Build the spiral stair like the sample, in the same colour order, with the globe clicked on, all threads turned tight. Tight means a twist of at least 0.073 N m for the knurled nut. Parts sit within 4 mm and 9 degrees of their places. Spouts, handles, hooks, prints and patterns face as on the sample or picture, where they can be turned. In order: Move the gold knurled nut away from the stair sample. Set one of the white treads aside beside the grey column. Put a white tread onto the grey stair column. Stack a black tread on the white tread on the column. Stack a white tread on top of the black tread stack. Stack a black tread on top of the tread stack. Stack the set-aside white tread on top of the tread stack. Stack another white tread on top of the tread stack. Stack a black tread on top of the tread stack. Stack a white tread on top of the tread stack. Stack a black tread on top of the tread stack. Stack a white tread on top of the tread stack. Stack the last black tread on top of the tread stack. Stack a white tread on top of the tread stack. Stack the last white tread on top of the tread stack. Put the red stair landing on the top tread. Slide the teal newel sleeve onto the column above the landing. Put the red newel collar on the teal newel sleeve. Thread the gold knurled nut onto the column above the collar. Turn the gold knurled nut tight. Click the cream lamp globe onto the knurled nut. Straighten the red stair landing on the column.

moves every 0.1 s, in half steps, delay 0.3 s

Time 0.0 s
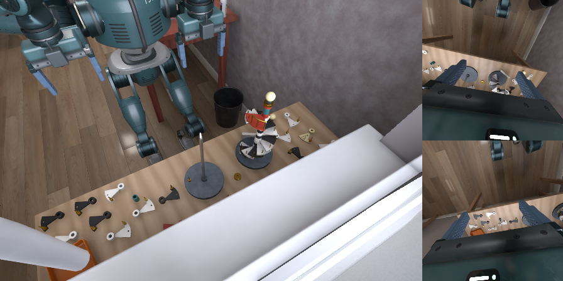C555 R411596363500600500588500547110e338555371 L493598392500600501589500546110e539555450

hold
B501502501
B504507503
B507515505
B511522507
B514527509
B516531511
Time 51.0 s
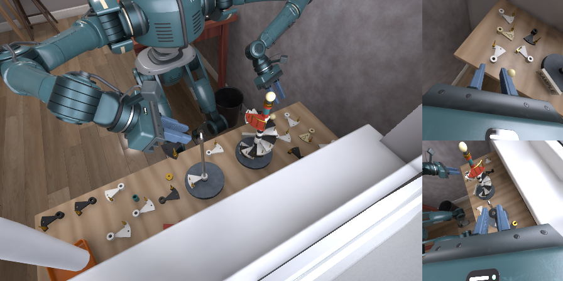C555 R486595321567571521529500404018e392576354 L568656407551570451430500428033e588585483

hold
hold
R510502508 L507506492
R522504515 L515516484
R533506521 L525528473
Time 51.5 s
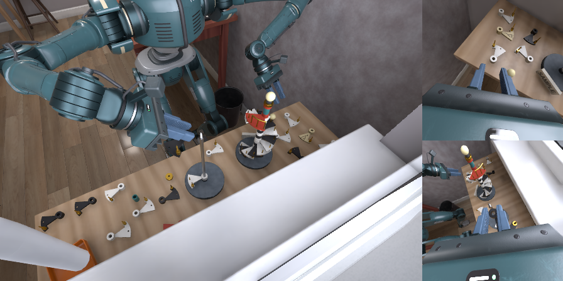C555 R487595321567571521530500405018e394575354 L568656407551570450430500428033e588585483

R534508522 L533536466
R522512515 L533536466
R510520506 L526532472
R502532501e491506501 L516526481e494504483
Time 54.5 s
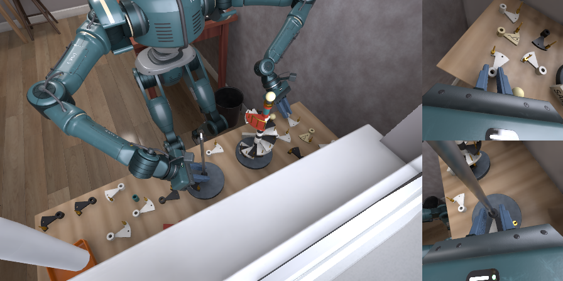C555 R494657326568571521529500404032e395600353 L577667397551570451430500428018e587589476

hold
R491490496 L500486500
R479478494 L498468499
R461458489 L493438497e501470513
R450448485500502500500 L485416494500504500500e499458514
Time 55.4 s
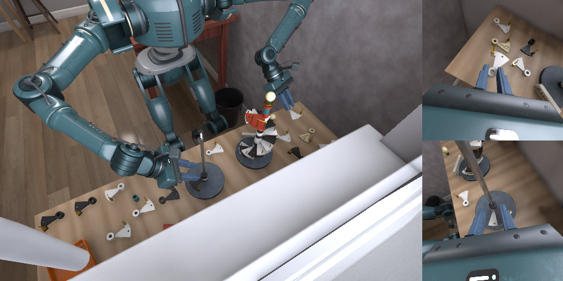C555 R486647323568571519527500404032e389596354 L575653396550570449429500430018e587584479

R465506495501536498500 L427418467500522500500
R465506495501538498500 L427418467500522500500
R465504495500538500500 L425420467500522500500
R465504497502538501500 L422424463500522500500e475448465
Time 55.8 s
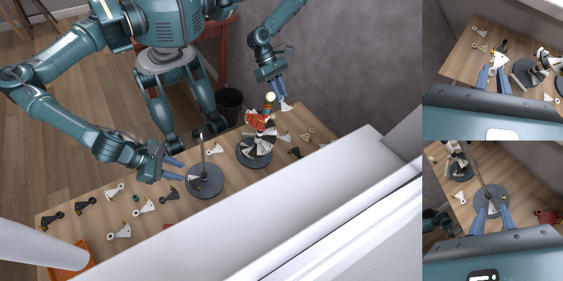C555 R476646322571571501502500400032e376593359 L560635390541571443419500442018e585573475

R464506494502538501500 L420430456500522500500e471450459
R464506494502538501500 L420434452500522500500e465456452
R465506497500538500500 L417442444499522502500e461464446
R465506497500538500500 L414450439499520502500e455470440
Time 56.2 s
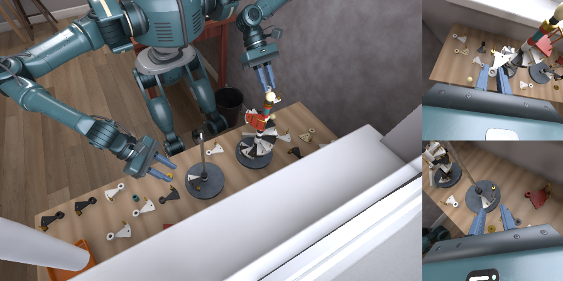C555 R469647321568571481474500404032e368591365 L544618382532571437410501456018e581563468

R464506494502538501500 L415458432500518500500e451476434
R464508494502538501500 L417466431500518500500e449484433
R464508494500538500500 L419474428500518500500e446490434
R463506496500540500500 L416478424498518499500e440496434
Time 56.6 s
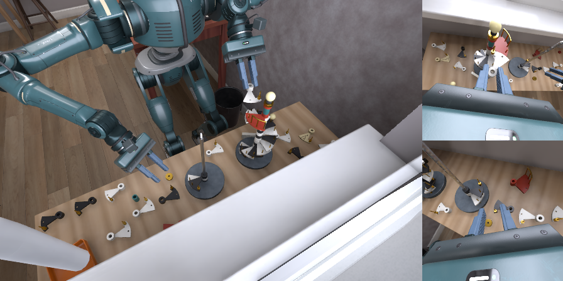C555 R461648320560571463448500415032e362590370 L526606370521571433405500470018e572555456

R463506496502540501500 L416480424497516501500e437502435
R463506496502538501500 L418480425499516502500e436504439
R464506494500538500500 L425482428500514500500e436506445
R464508494500538500500 L431484435498514499500e437510452
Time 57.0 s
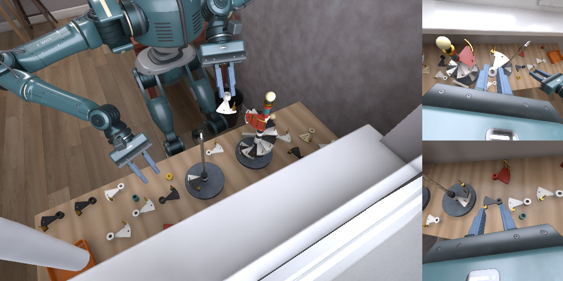C555 R453649319547571447426500433032e359591372 L508601354513571431402501482018e560553442

R463508496500540500500 L450488453498510499500
R463506496500538500500 L469492471499506502500
R463504496502538501500 L486496486
R463506496502538501500
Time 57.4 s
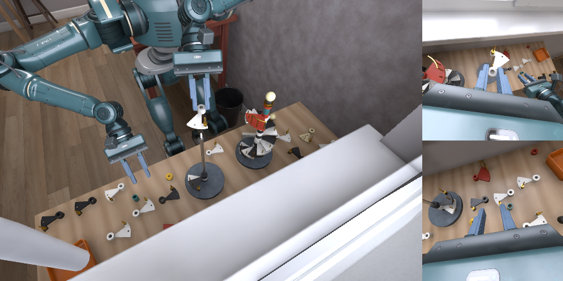C555 R445650318531571436410500457032e358592373 L492597339506571430400500493018e546554429

R463506496500538500500
R463506496500538500500
R463506496502538501500
R461506496501540503500
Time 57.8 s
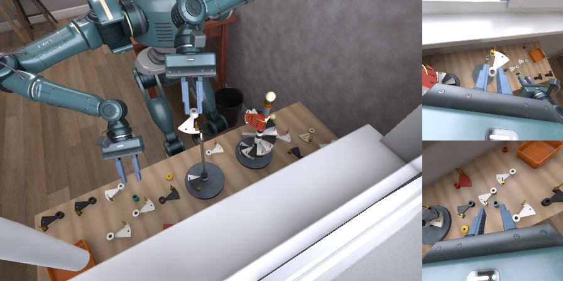C555 R437651317512571430401500484032e360592372 L490596336504571430400500494018e542555427

R460506497499540502500e517494483
R462506498500538500500e516496487
R463506496500538500500
R462508498502538501500
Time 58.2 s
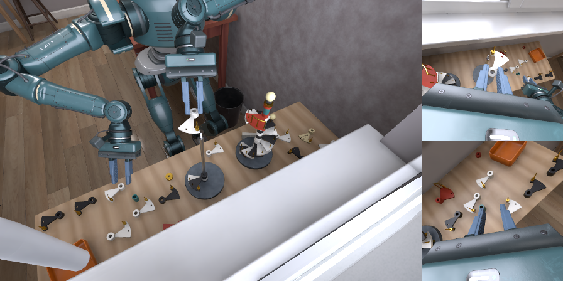C555 R428653316491571430401500513032e362593369 L490596336504571430400500494018e542555427

R462506498500538500500
R462504498500538500500
R462504498500538500500
R465506497501538503500
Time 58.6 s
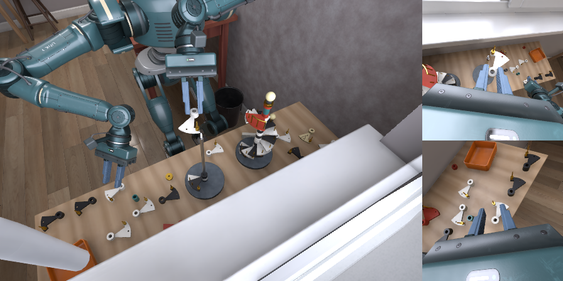C555 R420654316472571435408500540032e365593367 L490596336504571430400500494018e542555427

R471506497501532503500
R479502498500522500500
R487500501500512500500
R496500500500504500500
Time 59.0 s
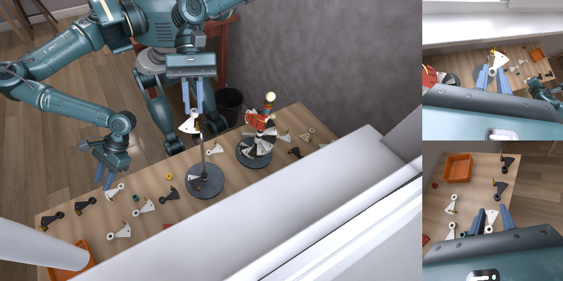C555 R413655315455571446423500564032e368594365 L490596336504571429400500494018e542555427

hold
hold
hold
R494506493 L504502489
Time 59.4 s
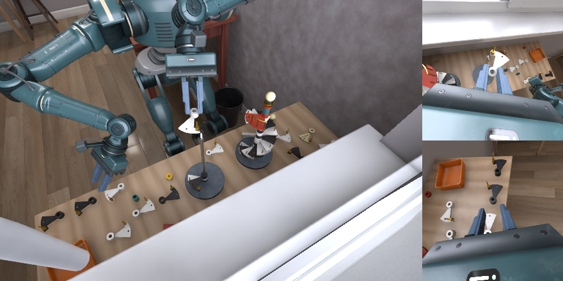C555 R410655315451571449428500570032e369594364 L490596336504571430400500494018e542555427

R486512486 L509502476
R473522475500502500500 L514504465
R467528468 L513504460
R469530471 L513506460
R477526476 L512508468498498499500
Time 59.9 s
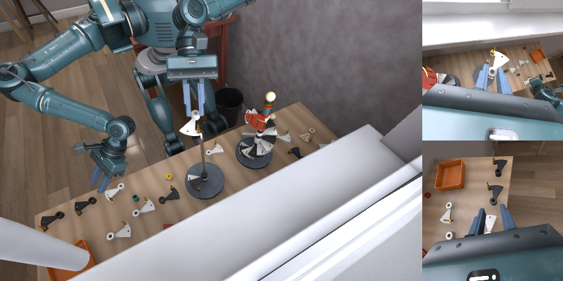C555 R409656314451571449428500569032e368595365 L491596334504571430400500494018e542556426

R484522485 L507514481
R492518493500500500468 L502522494
R497510497 L501534498
L502548501
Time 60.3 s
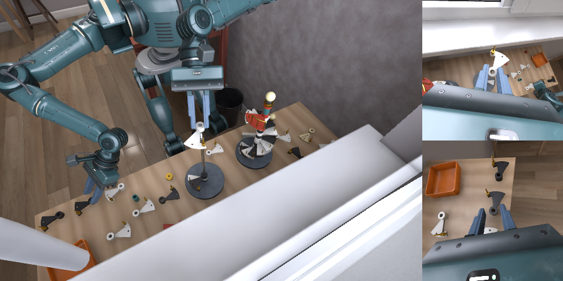C555 R403662308450571450429500570032e367596366 L494598326504571429400500494018e539559423

L500568500
L500586500
L500598500
L500604500e501542487
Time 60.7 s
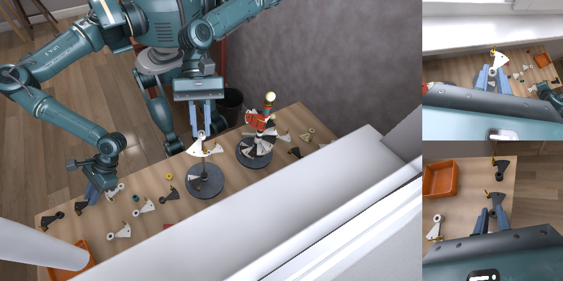C555 R401665307450571450429500570019e367597365 L494605325505570429400500493018e540563422

L501606498e495546485
L501604498e494548487
L503592499
L502576501
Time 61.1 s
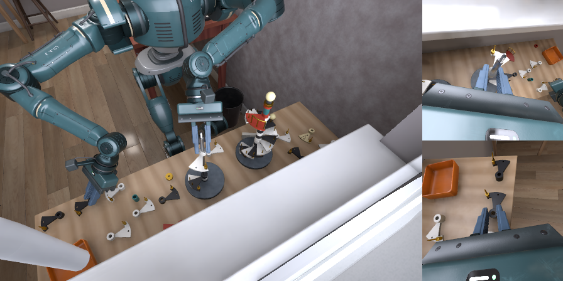C555 R402664307450571450429500570018e367596365 L494625325504570429400500493018e540571419

L502554501
L500536500
L500530500
L500530500
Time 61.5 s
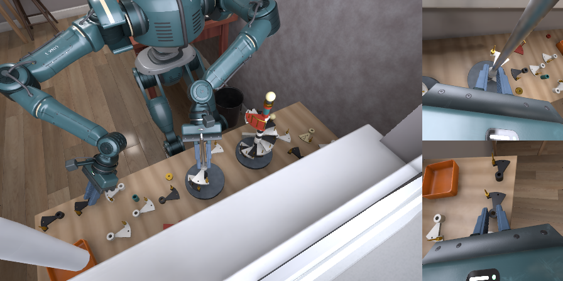C555 R402665307450571450429500570018e367596365 L494645325504571429400500494018e539581417

L500526500
L500518500
L500510500
hold
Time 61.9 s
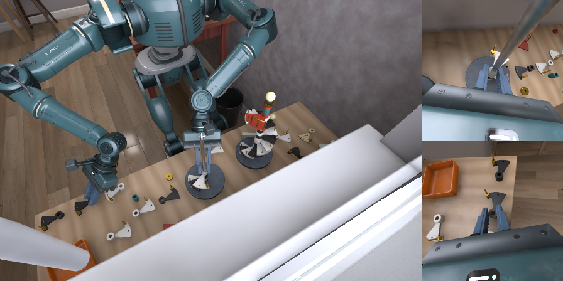C555 R402665307450571450429500570018e368596365 L494652325504571429400500494018e539586416

hold
L500500500
L500498500500500500514
hold
hold
